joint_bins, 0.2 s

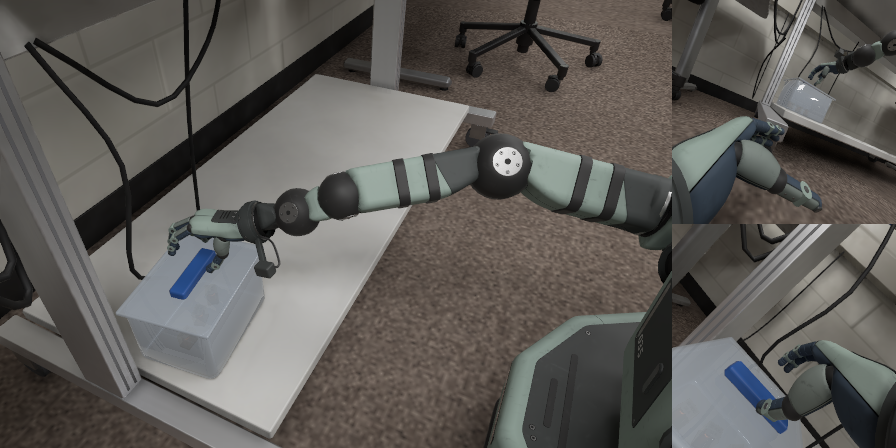R joints 105 -7 47 41 17 6 -34, 767 48 328, 47 20 -86, 83 22 51, 51, tips 13 8 105, 20 71 105, 5 71 105, -8 34 55. L joints 36 60 65 96 -69 -14 -47, 400 190 104, 33 -93 -14, -92 -29 -25, 81, tips 13 10 103, 18 -89 104, 3 -89 105, -11 -90 102. Torso joints 13. Camera 306 474 891, 33 -69 -64, -90 -44 0

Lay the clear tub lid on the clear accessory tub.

153 146 133 176 136 144 136 216 128 124 128 128 132 128 128 132 128 128 128 128 128 128 128 128 128 128 128 255 128 128 128 128 128 128 128 128 128 128 128 128 128
